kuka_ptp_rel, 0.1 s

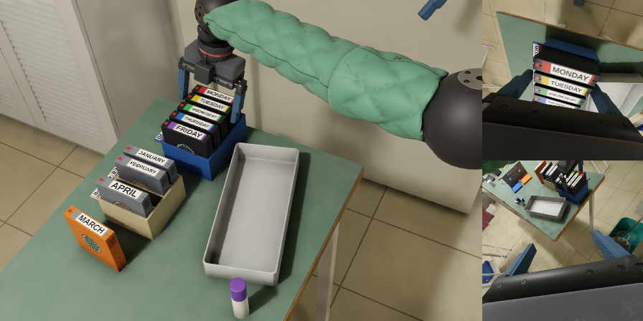R joints 41 30 -27 113 -117 81 3, 806 -100 272, 41 64 -65, 75 -65 -16, 110. L joints 86 9 -101 36 -96 78 -62, 1105 148 105, 12 18 -98, -99 2 -12, 110. Torso joints 698. Camera 605 829 887, 36 -56 -75, -88 -47 -7

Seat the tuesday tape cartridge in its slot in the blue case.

; hold
